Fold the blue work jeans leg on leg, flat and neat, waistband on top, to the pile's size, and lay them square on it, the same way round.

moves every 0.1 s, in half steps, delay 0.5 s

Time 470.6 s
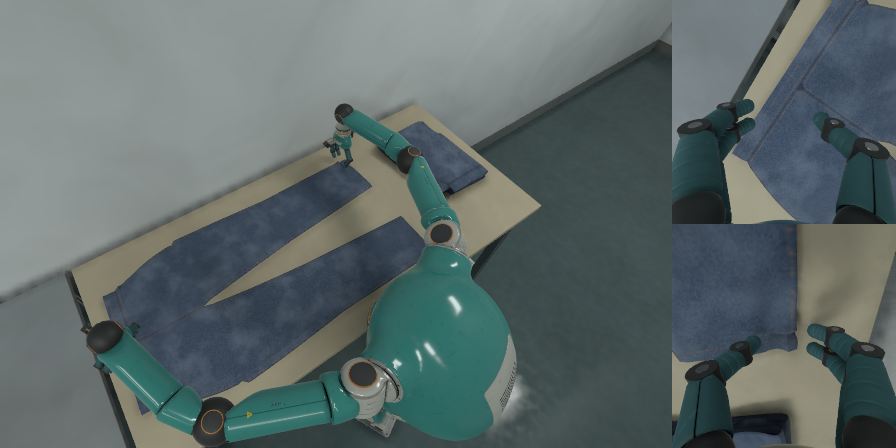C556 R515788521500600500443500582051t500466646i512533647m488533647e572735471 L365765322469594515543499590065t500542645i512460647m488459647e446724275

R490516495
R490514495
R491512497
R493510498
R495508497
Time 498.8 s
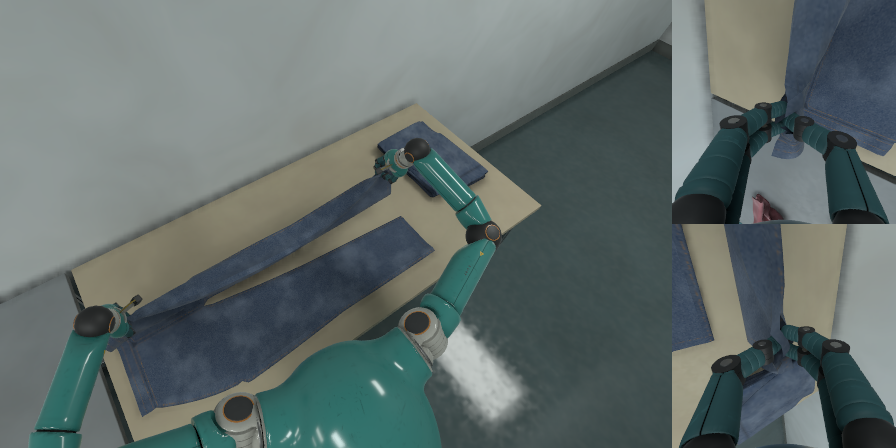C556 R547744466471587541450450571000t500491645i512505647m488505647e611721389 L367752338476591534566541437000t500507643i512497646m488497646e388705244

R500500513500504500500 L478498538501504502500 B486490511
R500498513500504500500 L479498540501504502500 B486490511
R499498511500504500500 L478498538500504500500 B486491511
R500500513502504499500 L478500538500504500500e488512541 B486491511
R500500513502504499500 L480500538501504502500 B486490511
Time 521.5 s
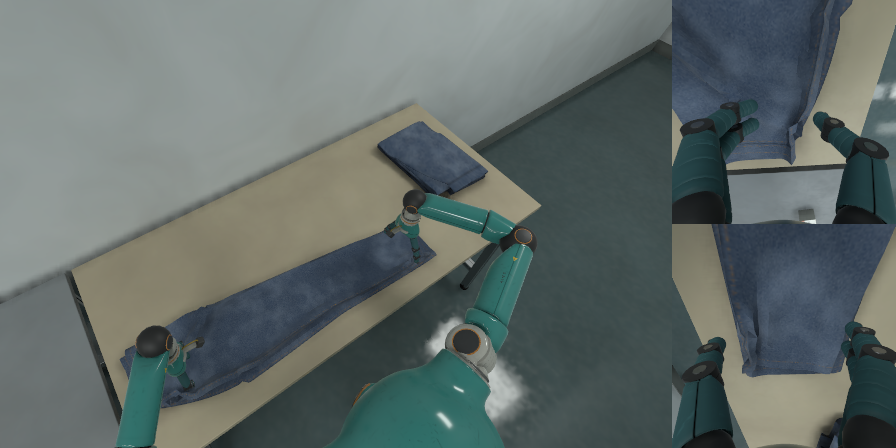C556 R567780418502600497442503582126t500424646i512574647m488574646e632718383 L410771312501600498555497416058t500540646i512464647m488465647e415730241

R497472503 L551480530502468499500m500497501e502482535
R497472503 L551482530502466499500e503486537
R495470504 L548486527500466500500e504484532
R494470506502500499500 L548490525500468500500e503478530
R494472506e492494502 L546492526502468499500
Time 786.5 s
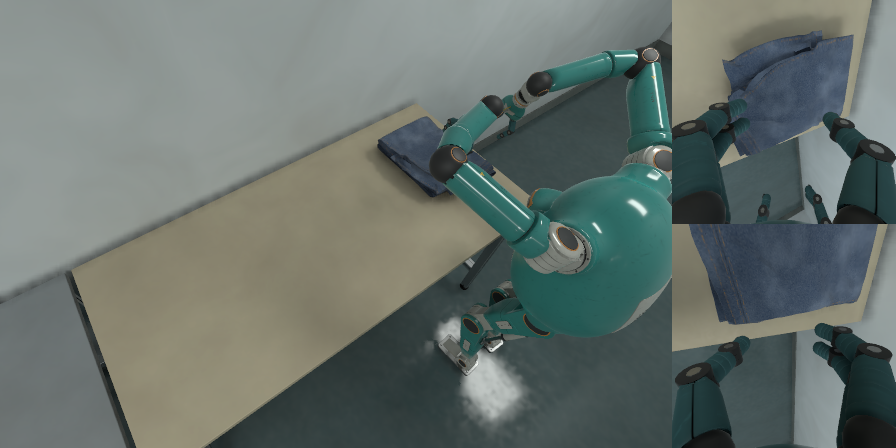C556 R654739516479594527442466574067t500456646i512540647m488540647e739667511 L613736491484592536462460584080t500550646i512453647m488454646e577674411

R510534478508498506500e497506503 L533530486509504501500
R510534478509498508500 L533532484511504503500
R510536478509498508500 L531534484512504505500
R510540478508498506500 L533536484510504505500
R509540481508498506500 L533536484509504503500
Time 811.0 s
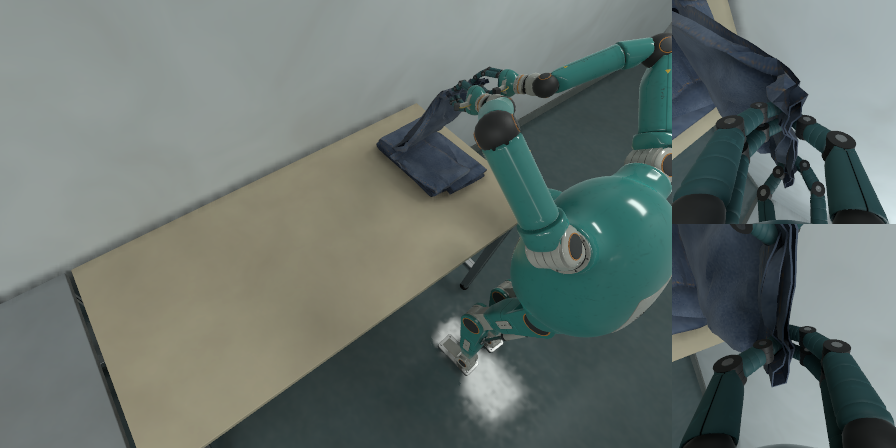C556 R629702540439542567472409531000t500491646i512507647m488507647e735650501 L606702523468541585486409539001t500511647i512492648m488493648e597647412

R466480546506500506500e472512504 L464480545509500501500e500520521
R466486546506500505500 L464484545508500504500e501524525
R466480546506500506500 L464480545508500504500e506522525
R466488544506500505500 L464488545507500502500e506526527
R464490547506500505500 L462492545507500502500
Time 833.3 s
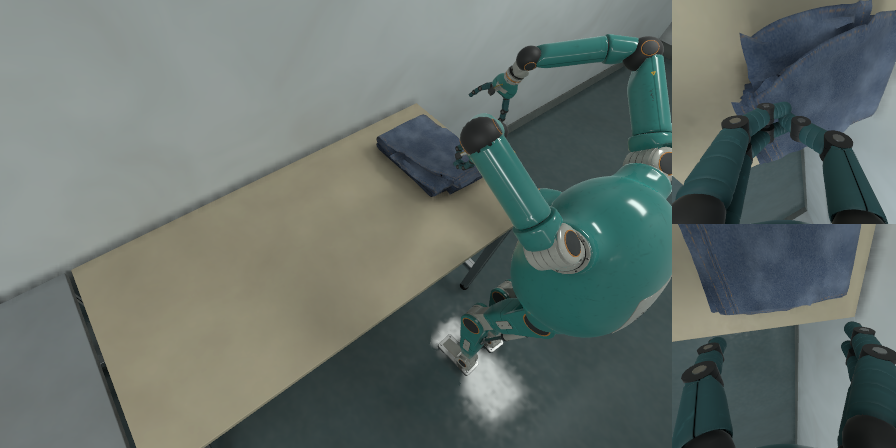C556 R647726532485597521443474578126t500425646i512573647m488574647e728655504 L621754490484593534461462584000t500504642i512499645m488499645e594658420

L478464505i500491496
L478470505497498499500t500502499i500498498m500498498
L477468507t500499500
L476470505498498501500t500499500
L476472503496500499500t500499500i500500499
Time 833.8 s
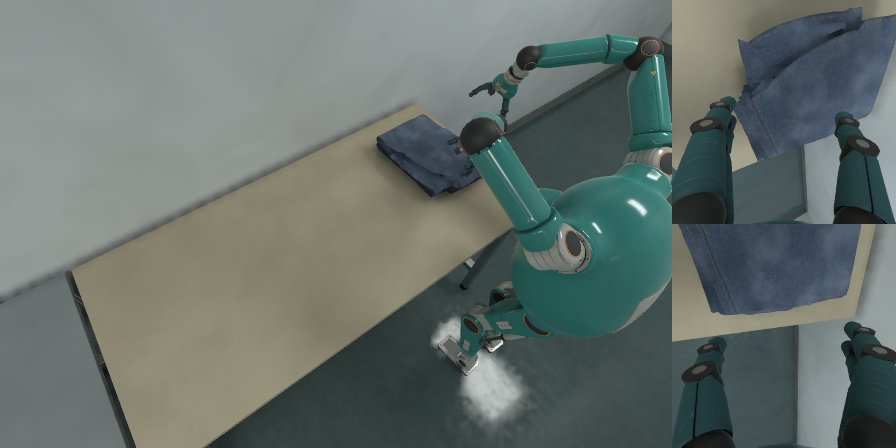C556 R647726532485597521443474578126t500425646i512573647m488574647e728654504 L618747491485593533461464585126t500574647i512430650m488429649e593655416

L475474506496500499500
L471476507497498499500
L470476505497498499500m500501500
L468476506496500499500
L467476508496500499500
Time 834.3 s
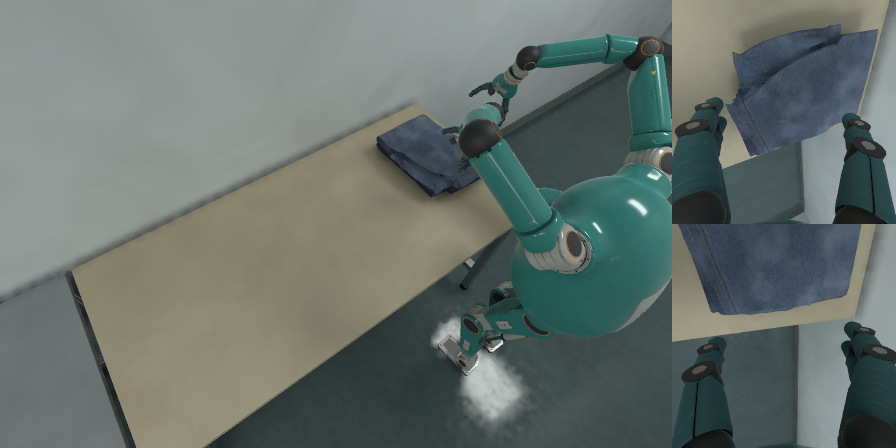C556 R647726532485597521443474578126t500425646i512573647m488574647e728655504 L611738492486594530459466585126t500575646i512426647m488426647e590655412

L466478506497498499500
L464480507497498499500
L464482507497500499500
L464482507497500499500
L466484506497498499500
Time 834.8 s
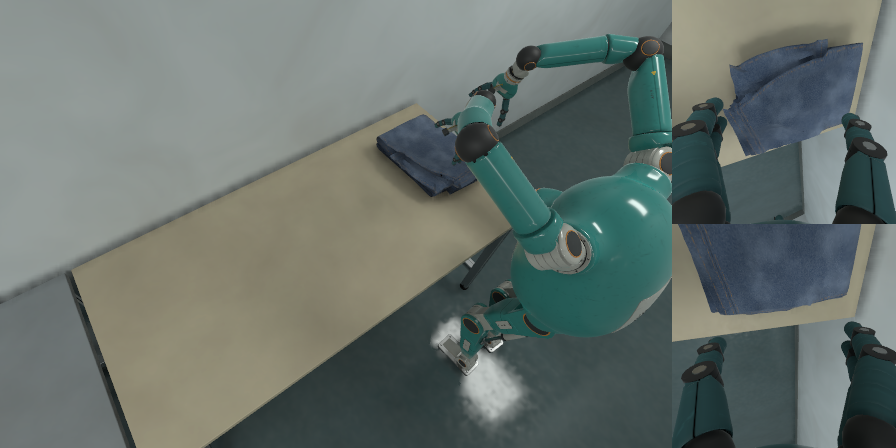C556 R647726532485597521443474578126t500425646i512573647m488574647e728655504 L604732493487595527458470586126t500575646i512426647m488427647e587655410

L472490504497500499500
L480494504497500499500
L485496505
L492498502
hold
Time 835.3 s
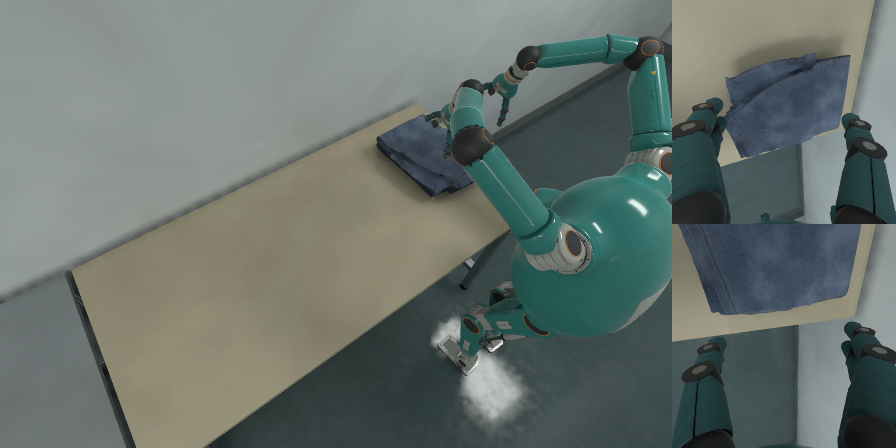C556 R647726532485597521443474578126t500425646i512573647m488574647e728655504 L594727495488596525457472586126t500575646i512426647m488427647e585657409

hold
R503502503501498502500t500508500i500492500m500491500 L505502496t500492500i500509500m500508500
R504502507501494502500t500512500i500488500m500488500 L510504493503502501500t500488500i500512500m500512500
R505502511503492501500i500489500m500489500 L517508488505502503500t500489500i500512500m500511500
R507502515503490503500t500509499i500490499m500489499 L523512487505502503500t500491499i500511499m500510499
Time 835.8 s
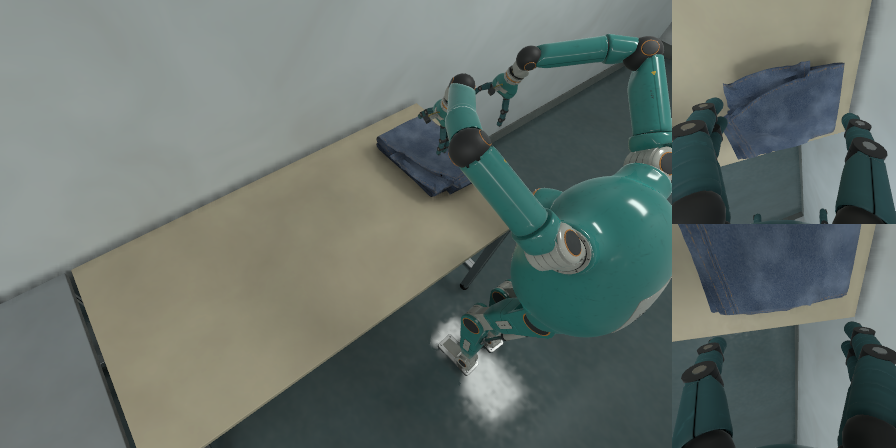C556 R647726532485597521443474578126t500425646i512573647m488574647e728655504 L590725496489597523457474586126t500575646i512426647m488427647e585658410

R509504516504488505500t500507500i500489500m500489500 L528516483508504504500t500493500i500511500m500510500
R510506520504486505500t500506500i500489500m500489500 L533518479509506503500t500494500i500510500m500510500e500482479
R512508524504482507500t500506500i500488500m500488500 L539520477509506503500t500494500i500505500m500505500
R514510525506480506500t500507500i500488500m500488500e525510507 L543524478510506505500t500493500i500503500m500504500
R512510526506480506500t500507500i500488500m500488500 L546524479512506505500t500500501i500504500m500503500
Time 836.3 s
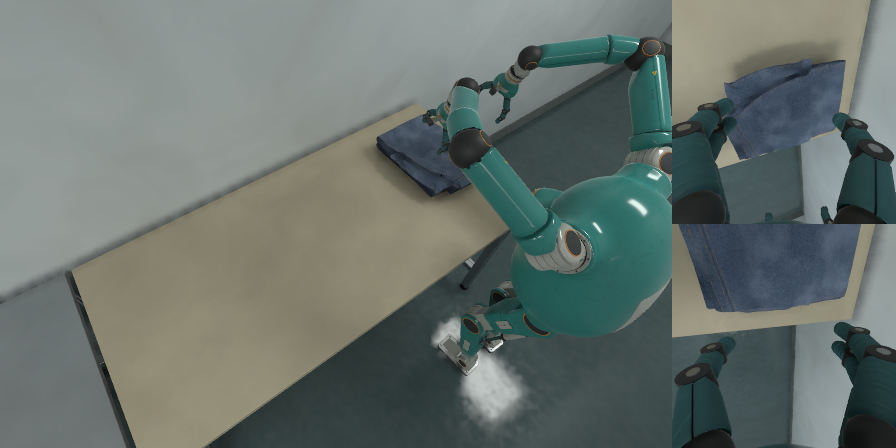C556 R648727534481596521438472573103t500439646i512559647m488559647e731656505 L594728493487595527459470586102t500561646i512442647m488441647e584657407

R510510524506480506500t500508500i500488500m500488500 L543528478512506505500t500489501i500513500m500512500
R512512524506480506500t500508500i500490500m500490500 L542528481512506505500t500498500i500501500m500501500
R512514524504480507500t500509500i500495500m500495500 L543530484511506503500t500491499i500505500m500506500
R507514523504480507500t500509500i500496500m500496500 L544530486511506503500t500502499i500494500m500495500
R507514523506482506500t500509500i500498500m500498500 L542530487512506505500
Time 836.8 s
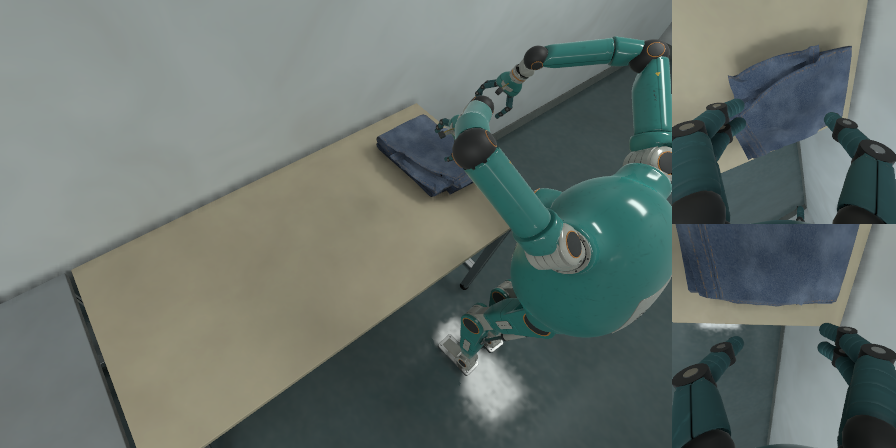C556 R651730541472594521428465560076t500449646i512541647m488542647e738659507 L605734488484591538465459584087t500554646i512451647m488450647e585653403

R507514521506482506500t500502499i500496499m500496499 L541532489512506505500e515500522
R506514519504480507500t500512498i500489498m500489498 L539532492511506503500
R503516518504478507500t500501500i500499500m500499500 L542534493511504503500
R502518518502478508500t500511498i500495499m500495499 L544536493511504503500
R502518520503476510500t500499501i500506501m500506501 L545536497512504505500
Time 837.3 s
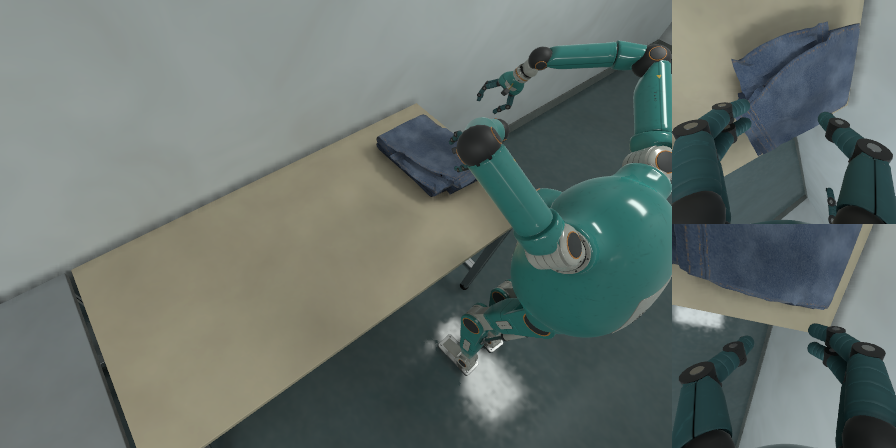C556 R653733547463591520420458544055t500461646i512533647m488533647e744665510 L617742484483585549472448581081t500550646i512452647m488452647e587652406

R502518520503476510500 L544536499512504505500e517532547
R503520518502476508500i500505501m500505501 L542538500511504503500e519534547
R503522518500476508500 L538538501513504502500e516542545
R502522518500474508500 L535540504513504502500e516548545
R499526517502474508500 L530542509511504503500
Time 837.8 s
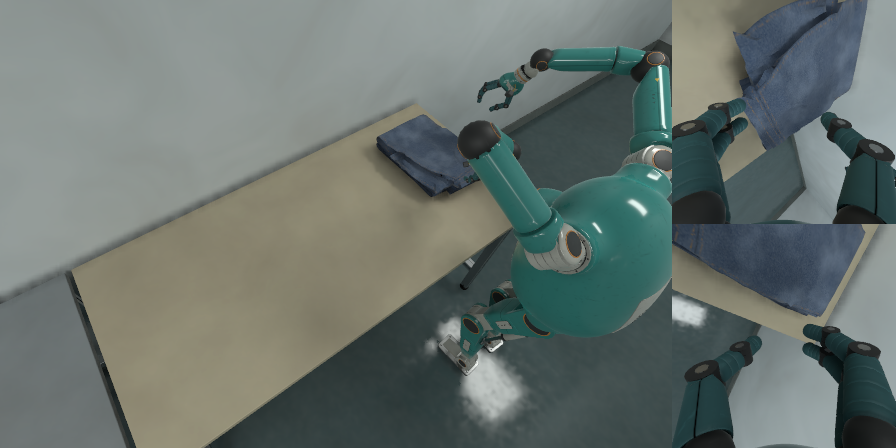C556 R654737551454588514417452526042t500469645i512528646m488528646e748671512 L627750483482580558477439576083t500551646i512451647m488450647e591657415

R498526515502476508500 L525544513509500503500
R498526515502476508500 L521544512507498502500
R498524513500478506500 L518542511504498501500e520546531
R497522511500480506500 L513540509504498501500e521540527
R499520509502482506500 L511534507504498501500
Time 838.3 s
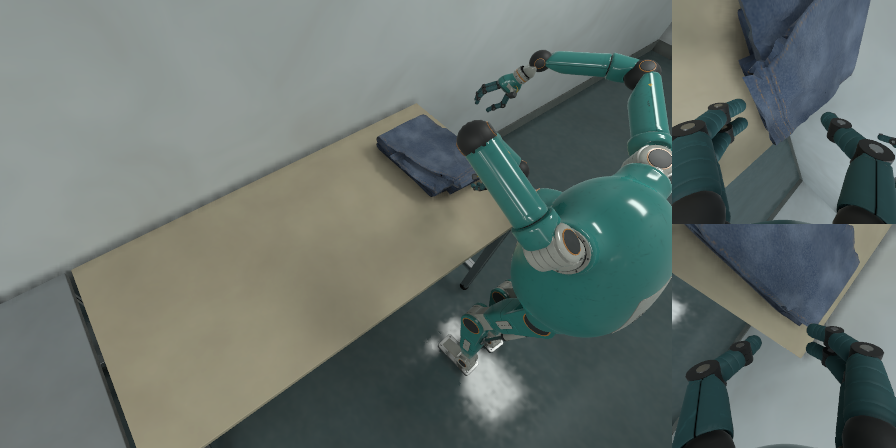C556 R654743555445584502417445506050t500466646i512533647m488533647e749681515 L637761484482572567481430569083t500551646i512451647m488450647e595668428

R498518507502486506500 L510530505503498501500
R497512505501490504500 L508522506503498501500
R499510504501492502500 L505516503
L501508502
hold
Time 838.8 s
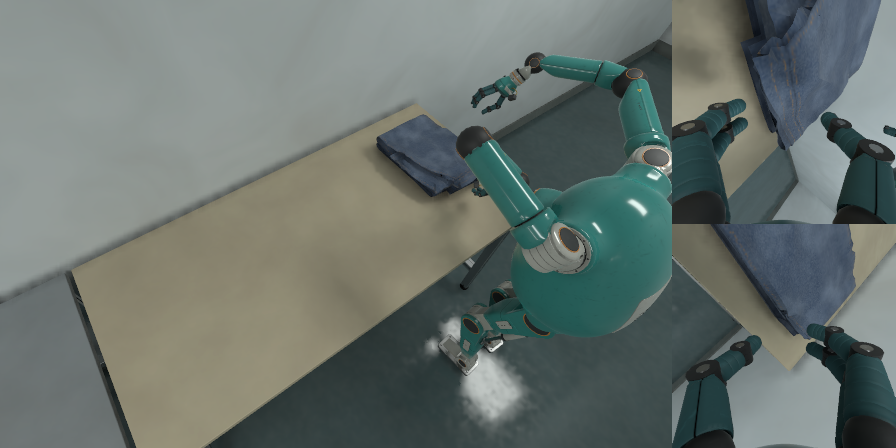C556 R653750558440580490421440488050t500466646i512533647m488533647e746690517 L642772487480568571481426565083t500551646i512451647m488450647e600681436

hold
hold
L499500503502500499500
L497500505503500501500
L495500510505498503500
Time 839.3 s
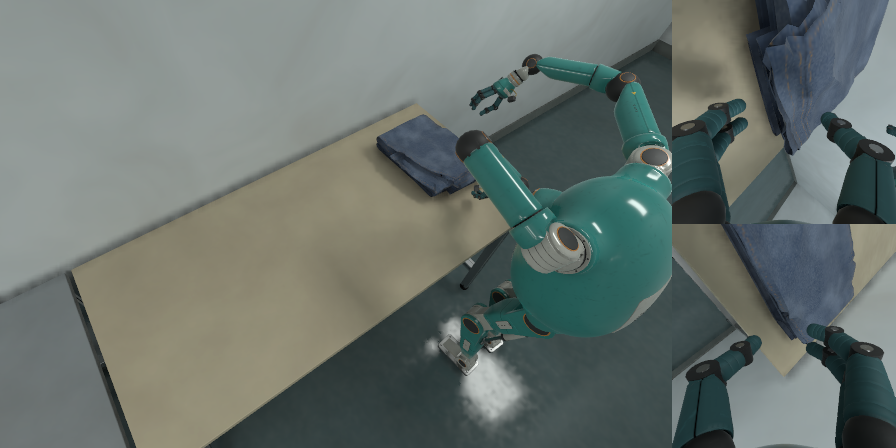C556 R653752559439579487423438484050t500466646i512533647m488533647e745693518 L643775488479567571481426564083t500551646i512451647m488450647e602685438

L493498513507498502500
L494496514507498502500e505500503
L492494515507500502500
L492494515507500502500
L492496515507498502500
L494494514509498501500
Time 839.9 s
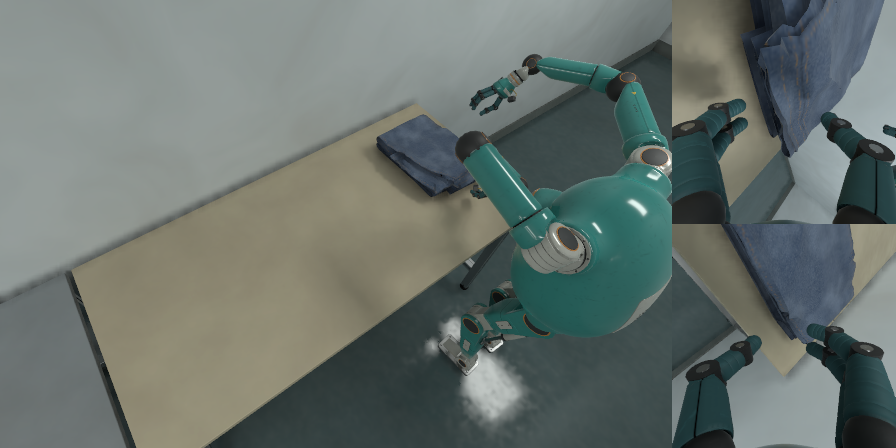C556 R653752559440579488423438484050t500466646i512533647m488533647e745693518 L642775490477564573481423562083t500551646i512451647m488450647e602686438

L493492513509498501500
L493490513508498504500
L493490513505496503500
L493490513507496502500
L493492511507498502500e508498504
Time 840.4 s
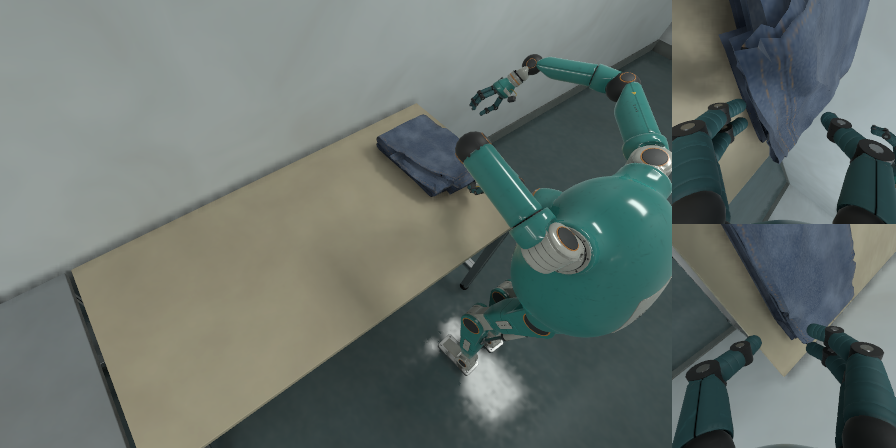C556 R653752559440579488423438484050t500466646i512533647m488533647e745693518 L640774494476559577482419556083t500551646i512451647m488450647e602687438

L497496509505498503500
L498498507
L496498508
hold
hold
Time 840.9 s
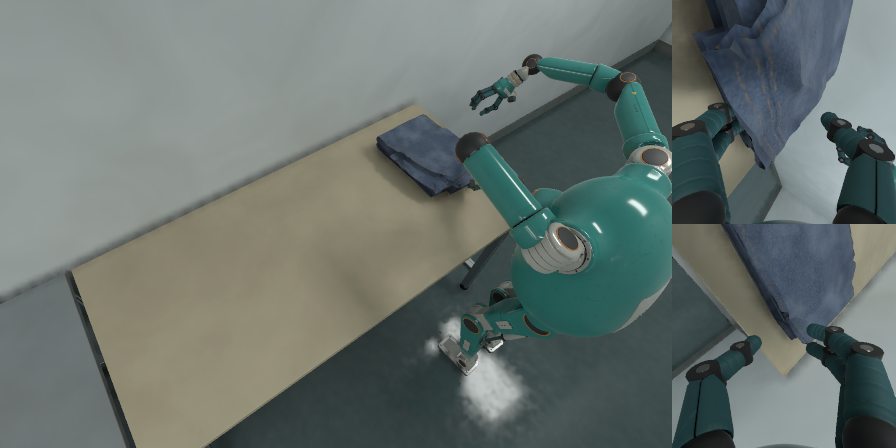C556 R653752559440579488423438484050t500466646i512533647m488533647e745693518 L638771497472553580482415550083t500551646i512450647m488450647e603687439

L497500503503500501500i500503501
Li500504501
hold
Lt500495500i500506501m500503500
Lt500496500i500506500m500504500
L497498503i500505500
L497496503503498501500i500505500m500504500
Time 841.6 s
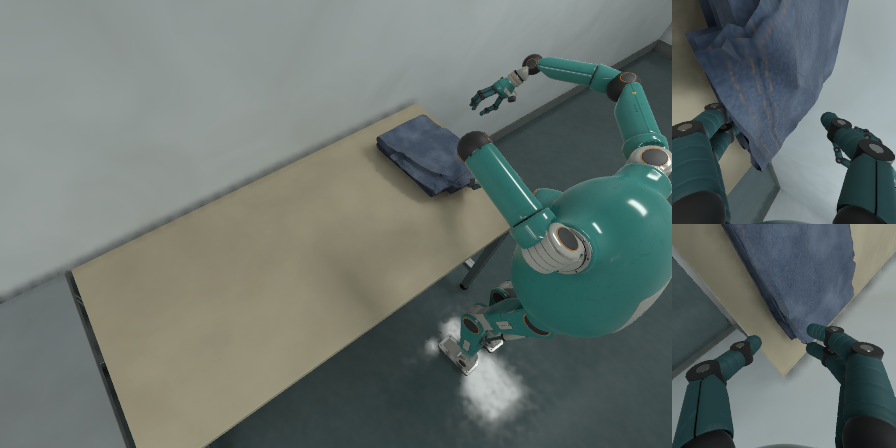C556 R653751559440579488423438484050t500466646i512533647m488533647e745693518 L638770498471552580482415549085t500551646i512448646m488450647e603687439

L498494501t500499500i500505500m500505500
L499494498i500505500
L499494498t500503500i500505500m500505500
L499494498i500505500m500505500
L500494500i500505500m500505500
L500494500502498499500i500505500m500505500
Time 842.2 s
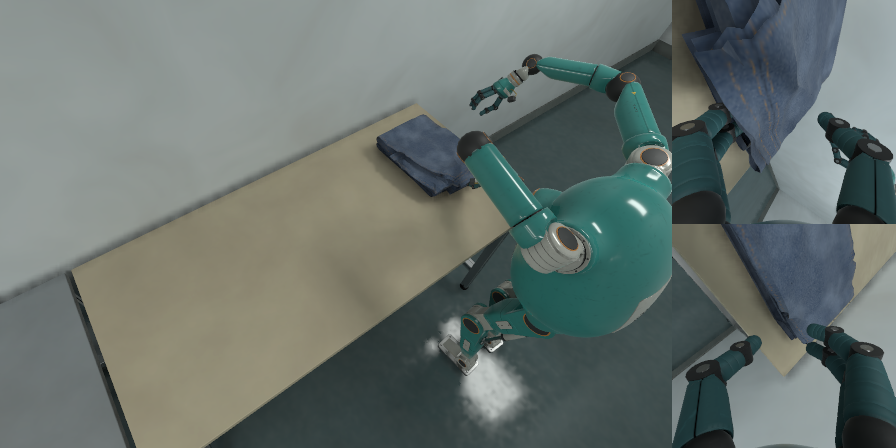C556 R653752559440579488423438484050t500466646i512533647m488533647e745693518 L637769498470551580482414548075t500547646i512453646m488455647e603687439

L501496497i500505500m500505500
L501496497i500505500m500505500
L499494498i500505500m500505500
L498494501i500505500m500505500
L498494501501498502500i500505500m500505500
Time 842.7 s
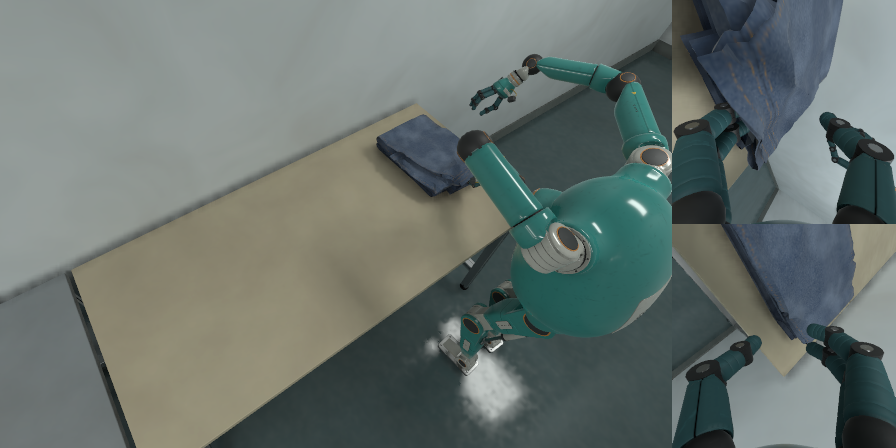C556 R653752559440579488423438484050t500466646i512533647m488533647e745693518 L637768498470551581482414547072t500550646i512460646m488461647e603686439

L498494501i500505500m500505500
L500494500i500505500m500506500
L499494498i500505500m500506500
L499494498i500505500m500506500
L498494501i500505500m500506500
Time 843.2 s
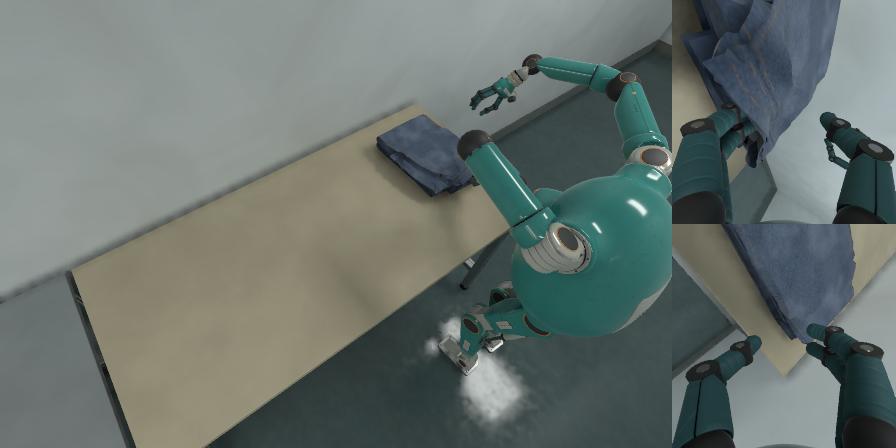C556 R653752559440579488423438484050t500466646i512533647m488533647e745693518 L637766497469550581482414547066t500550646i512466647m488467647e603685438

L498496501502498499500i500505500m500506500
L500496500i500505500m500506500
L500496500i500505500m500507499
Li500505500m500507499
L499498498i500505500m500506500
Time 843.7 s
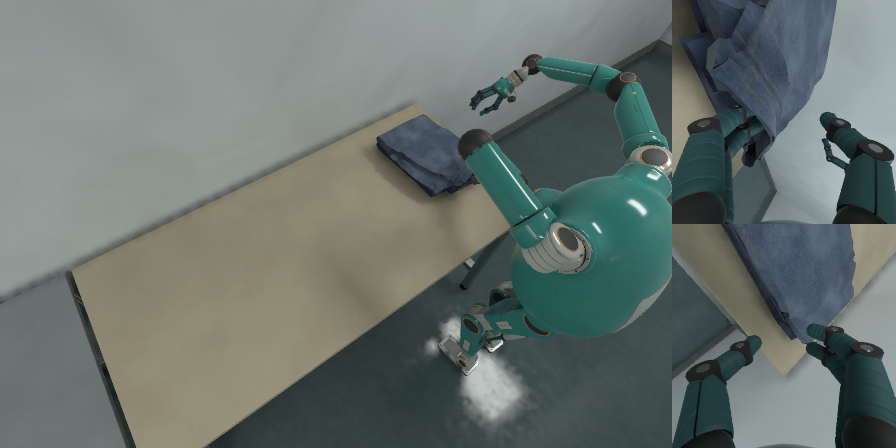C556 R653752559440579488423438484050t500466646i512533647m488533647e745693518 L637765497469550581482414547060t500550646i512472647m488474647e603684438

L499498498501498502500i500505500m500506500
L500496500i500505500m500505500
L500498500i500505500m500506500
Li500505500m500506500
L497498499i500506500m500506500
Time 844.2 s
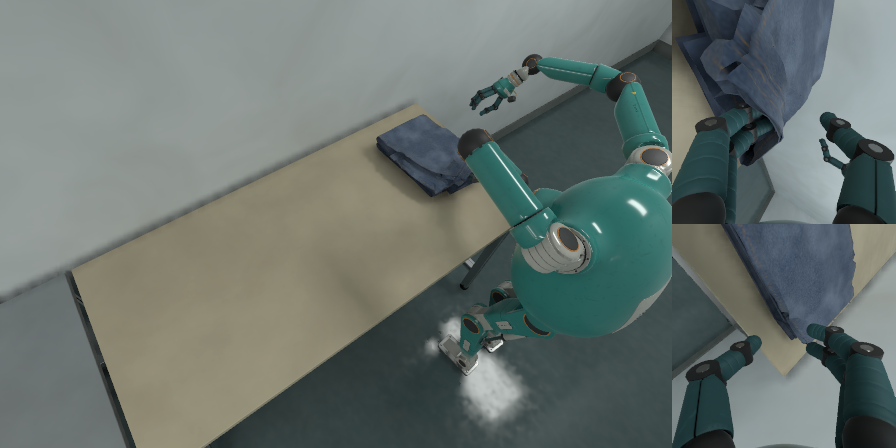C556 R653752559440579488423438484050t500466646i512533647m488533647e745693518 L637764497468550581481413546053t500550646i512478647m488482647e603684438

L498496501i500506500m500507499
L501496502502498499500i500506500m500507499e504492501
L501496502i500506500m500507500
Li500506500m500506500
L498500501i500507500m500506500
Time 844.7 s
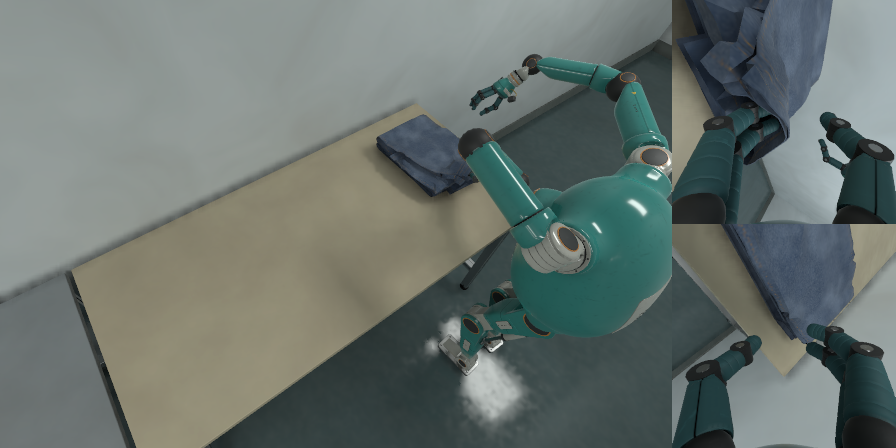C556 R653752559440579488423438484050t500466646i512533647m488533647e745693518 L636763497467549581482413546045t500550646i512485647m488489647e603684438

Li500507499m500505499
Li500507499
L500498500t500494500i500504498m500504498
Lt500483499i500510495m500511495
Lt500494500i500502500m500501500
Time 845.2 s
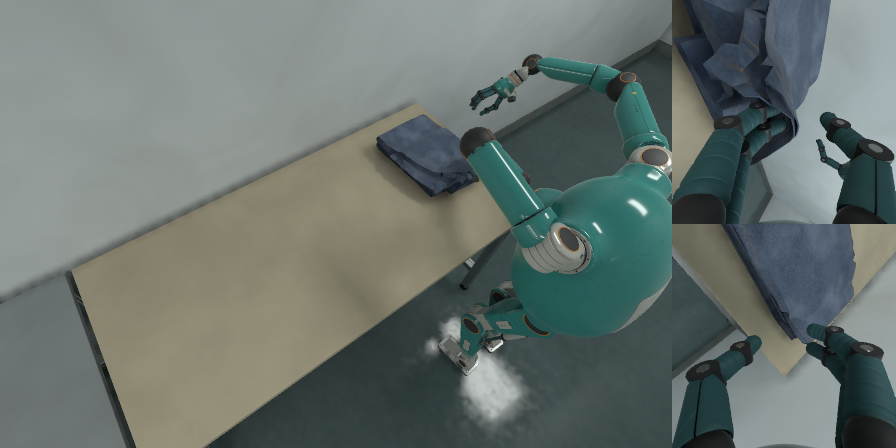C556 R653752559440579487423438484050t500466646i512533647m488533647e745693518 L636763497467549581481413545037t500550646i512493648m488497648e604683438

Lt500495500i500501501
Lt500495500
Lt500495500
Lt500495500m500499500
Lt500495500
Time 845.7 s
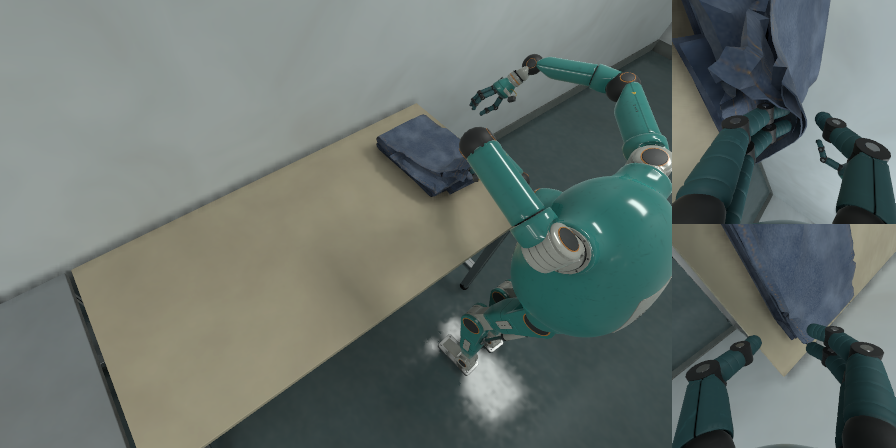C556 R653752559440579488423438484050t500466646i512533647m488533647e745693518 L636762497467549581481413545020t500539646i512501645m488503645e604683438

Lt500495500
Lt500495500
Lt500495500
Lt500494500
Lt500494500
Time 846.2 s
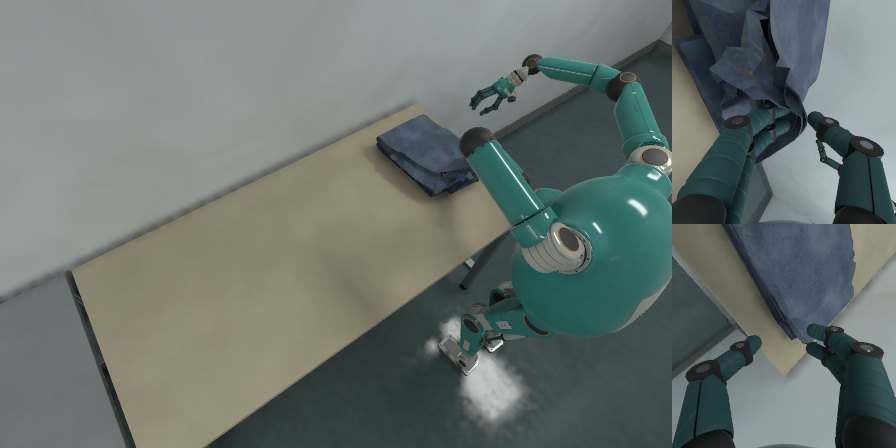C556 R653752559440579488423438484050t500466646i512533647m488533647e745693518 L636762497467549581481413545017t500533646i512499647m488500647e604683438

Lt500494500
Lt500494500
Lt500494500
Lt500494500
Lt500494500
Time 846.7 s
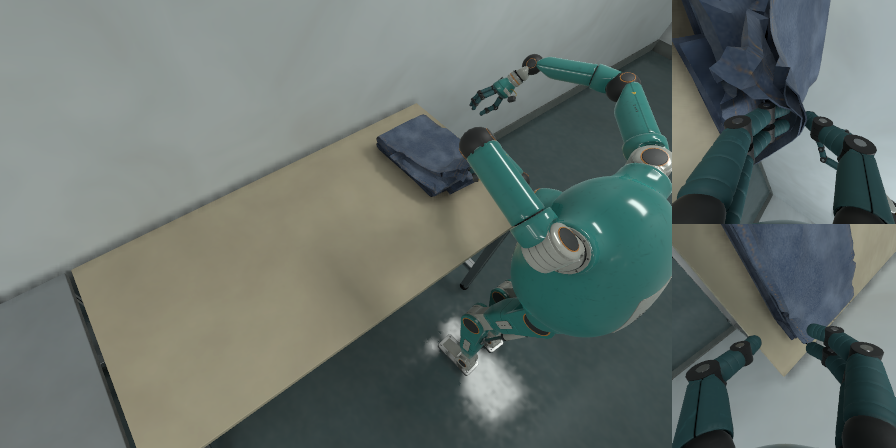C556 R653752559440579488423438484050t500466646i512533647m488533647e745693518 L636762497467549581481413545010t500526646i512499647m488499647e604683438

Lt500493499
Lt500493499
Lt500495499
Lt500494498i500505498m500505498
L501502497t500502499i500495500m500495500
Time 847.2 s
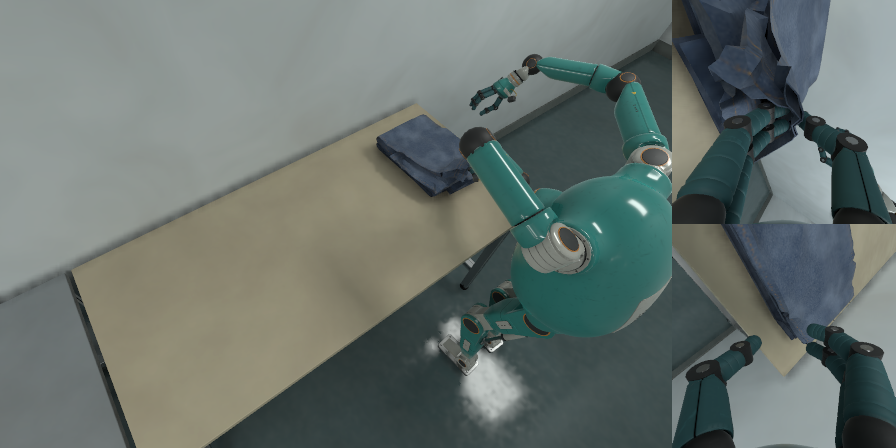C556 R653752559440579488423438484050t500466646i512533647m488533647e745693518 L636762497467549581481413545004t500519646i512498647m488498647e604683438

L503506495t500513499i500478500m500478500
L504508492497502499500t500520499i500468499m500468499
L506510492496504499500t500518500m500472499
L505512490496504499500i500481499m500481499
L507516487495502497500
L507516487495502497500
L507514487493504498500m500499500
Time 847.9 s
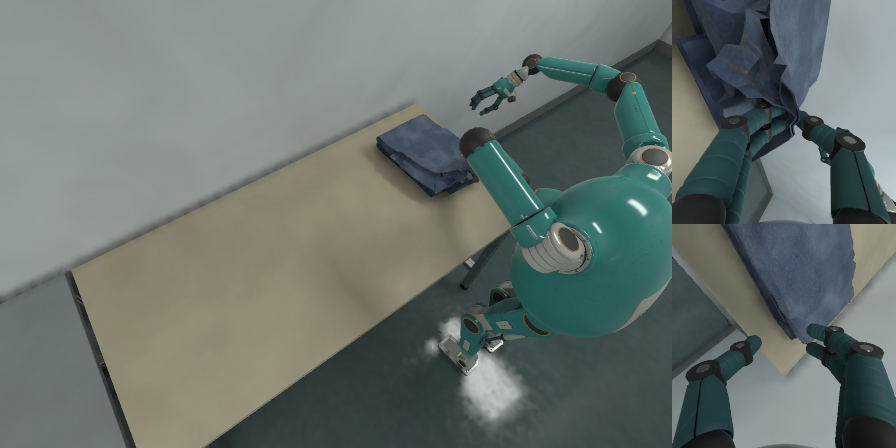C556 R653752559440579488423438484050t500466646i512533647m488533647e745693518 L637764496467549581481413546029t500527646i512482648m488482648e603683438

L506514486491506497500
L505514484491506497500
L506514486492504496500e499498498
L507516487492504496500
L509514487491504497500
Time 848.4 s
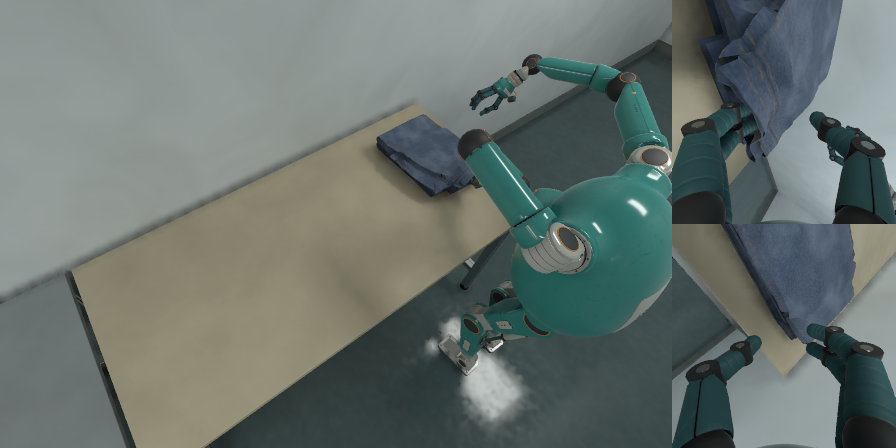C556 R653752559440579488423438484050t500466646i512533647m488533647e745693518 L638767493470553579481415550058t500538646i512463647m488463647e603685438

L508514485491504497500
L510512484491506499500
L510514484491506499500
L507514489493504498500
L505516494495502497500
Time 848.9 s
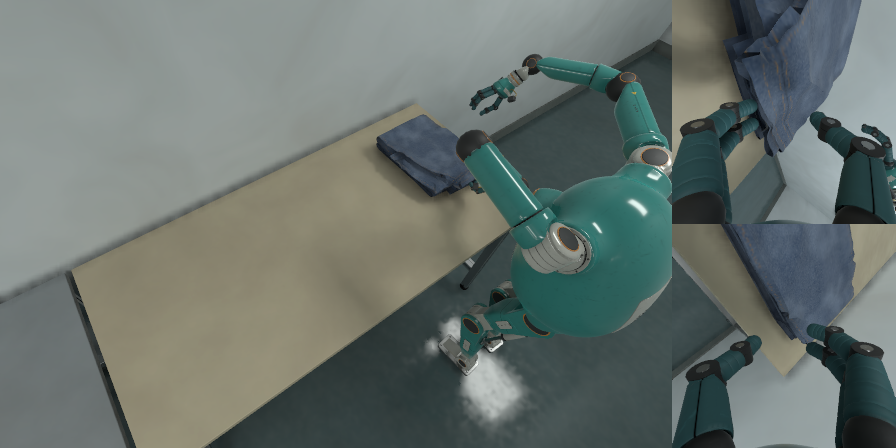C556 R653751559439579488423438484050t500466646i512533647m488533647e745693518 L640771489475560576481420557058t500538646i512463647m488463647e601685437

L501516497
L502516499e506508506
L502512499
R500500500 L502508499
hold
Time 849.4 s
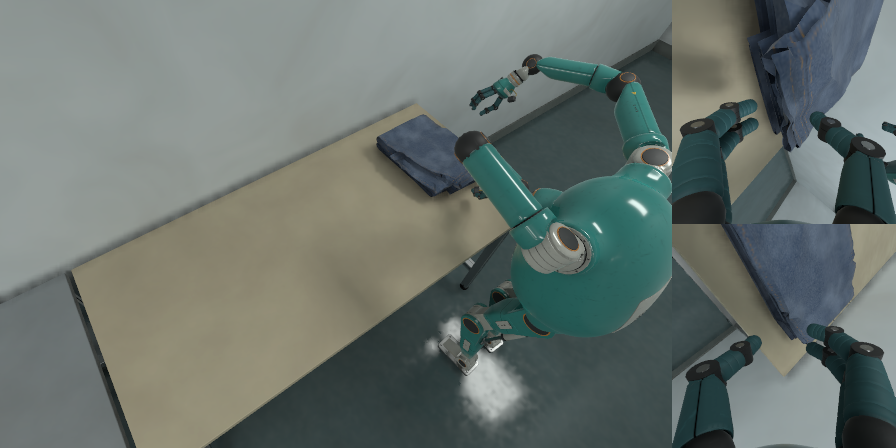C556 R653752559440579488423438484050t500466646i512533647m488533647e745693518 L643775486480566572482425564058t500538646i512463647m488463647e601686437

hold
hold
L499498503503500501500
L499498504504498501500
L499496509507496502500
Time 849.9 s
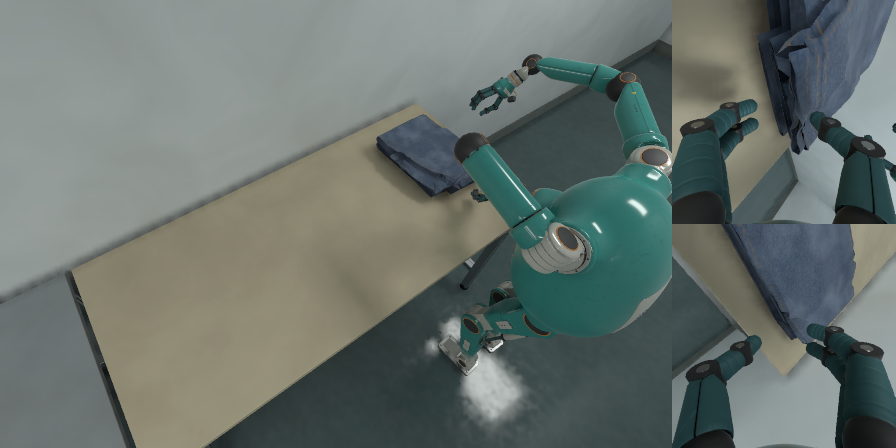C556 R653751559440579488423438484050t500466646i512533647m488533647e745693518 L643779486480567572482426564058t500538646i512463647m488463647e601688438

L497494511509494503500
L497494511509494503500
L495494512509494503500
L495494512509494503500
L495496512509494503500
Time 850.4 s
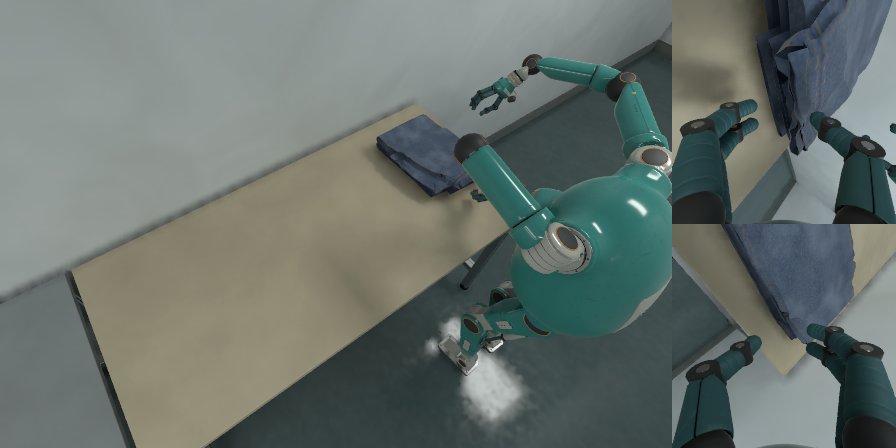C556 R653752559440579488423438484050t500466646i512533647m488533647e745693518 L643778487478564573481423562058t500538646i512463647m488463647e602689438

L493496513509494503500
L493496511509494503500
L496498508508496504500
L497498505505498503500
L497500503
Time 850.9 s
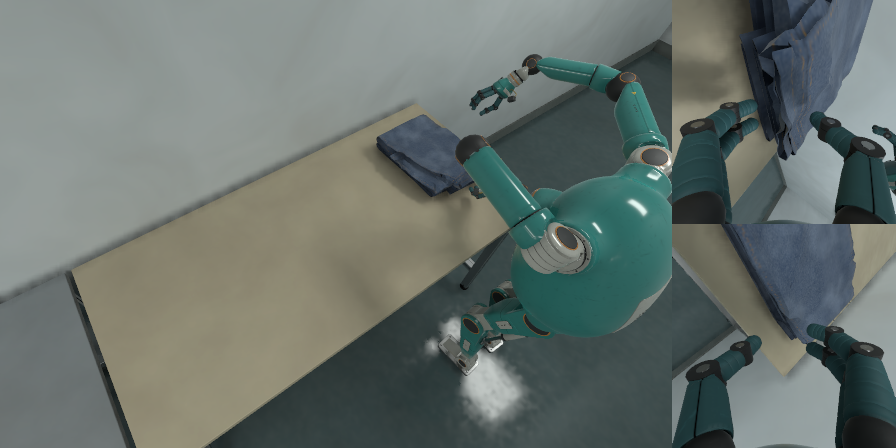C556 R653752559440579488423438484050t500466646i512533647m488533647e745693518 L641776490472557578481418553058t500538646i512463647m488463647e604692440

L499500503
hold
hold
Lt500496500i500504500m500504500
Lt500495500i500505500m500505500
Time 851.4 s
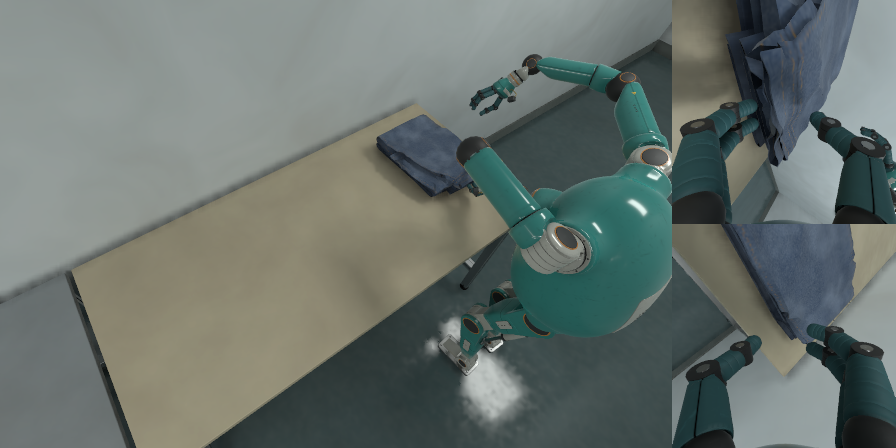C556 R653752559440579488423438484050t500466646i512533647m488533647e745693518 L640775492469552580481414548058t500538646i512463647m488463647e605694441

Lt500495500i500505500m500505500
Lt500494500i500505500m500505500
Lt500494500i500506500m500505500
Lt500494500i500506500m500506500
Lt500494500i500506500m500506500
Lt500494500i500506500m500506500
Lt500494500i500506500m500506500
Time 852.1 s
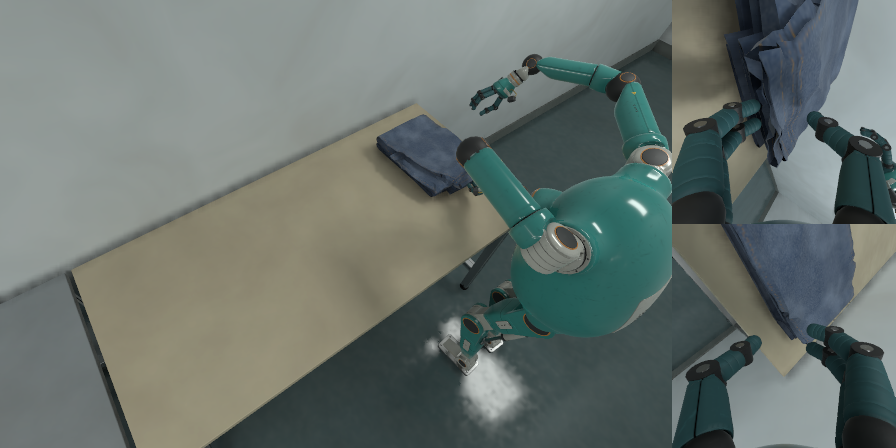C556 R653752559440579488423438484050t500466646i512533647m488533647e745693518 L640775492469552580481414548049t500534646i512467647m488467647e605694441

Lt500494500i500506500m500506500
Lt500494500i500506500m500506500
Lt500494500i500506500m500506500
Lt500494500i500506500m500506500
Lt500494500i500506500m500506500
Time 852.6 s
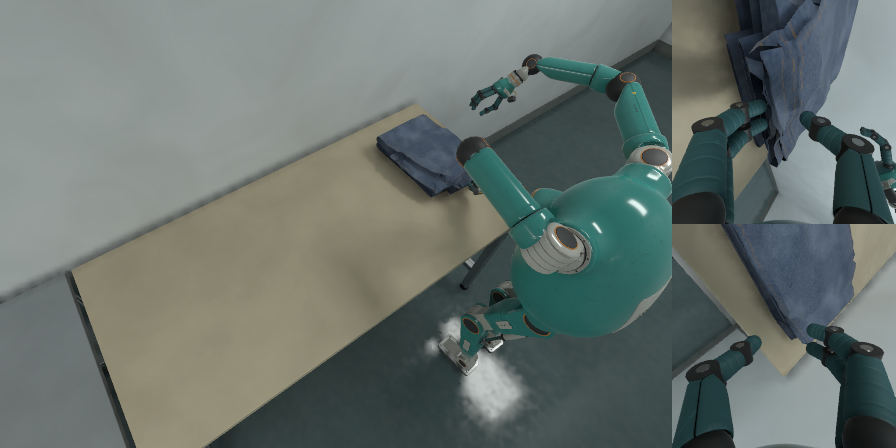C556 R653752559440579488423438484050t500466646i512533647m488533647e745693518 L640775492469552580481414548031t500524646i512476647m488476647e605694441

Lt500494499i500507499m500506499
Lt500494499i500507499m500506499
Lt500494500i500507500m500506500
Lt500495500i500506500
Lt500494500i500506500m500505500
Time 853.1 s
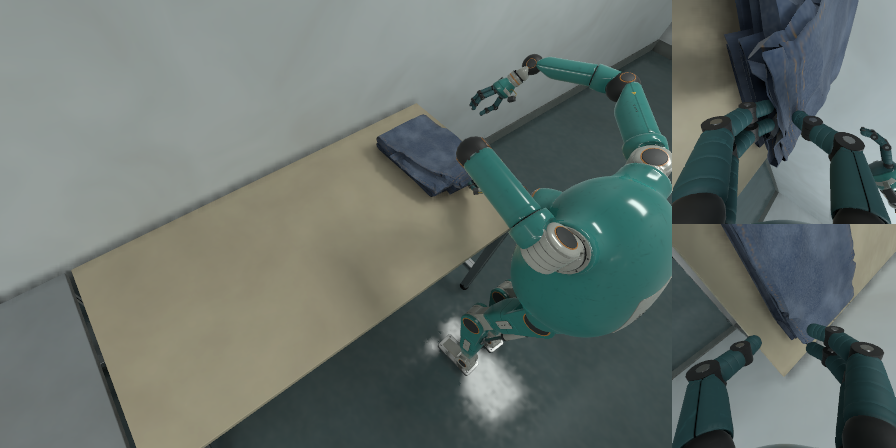C556 R653752559440579488423438484050t500466646i512533647m488533647e745693518 L640775492469552580481414548016t500516646i512482647m488484647e605694441

Lt500493499i500508499m500507499
Lt500497498i500509498m500507499
Lt500498498i500507498m500508499
Lt500494498m500504499
Lt500482492i500513494m500511494
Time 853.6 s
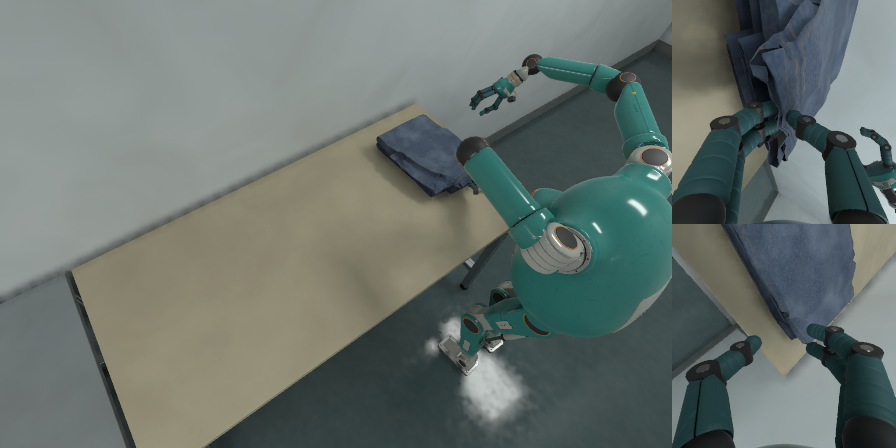C556 R653752559440579488423438484050t500466646i512533647m488533647e745693518 L640775492469552580481414548004t500510647i512489648m488490648e605694441

Lt500471484i500521489m500519489
Lt500465477i500527484m500526484
Lt500466478m500525486
Li500526485
hold
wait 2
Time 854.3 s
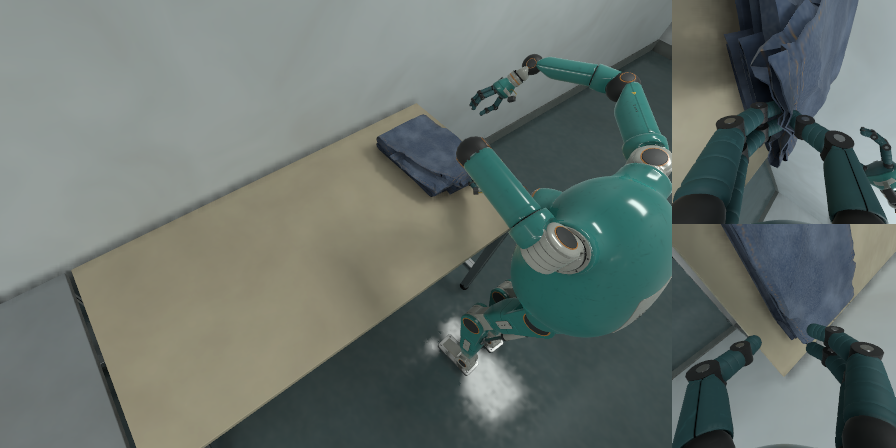C556 R653752559440579488423438484050t500466646i512533647m488533647e745693518 L640775492469552580481414548000t500509646i512492647m488493647e605694441

L498502501
Le505496503
hold
hold
hold
hold
L499500503
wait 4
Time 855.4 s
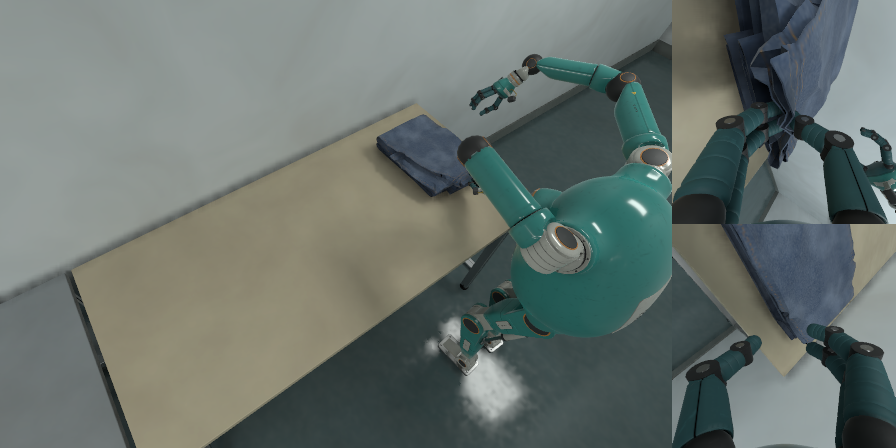C556 R653752559440579488423438484050t500466646i512533647m488533647e745693518 L640776492469552580481414548000t500509646i512492647m488493647e606693441

hold
L498500501
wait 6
L499496503
L499488503
L499478503
L497472503
L497464503
L497458505497500499500e495460489
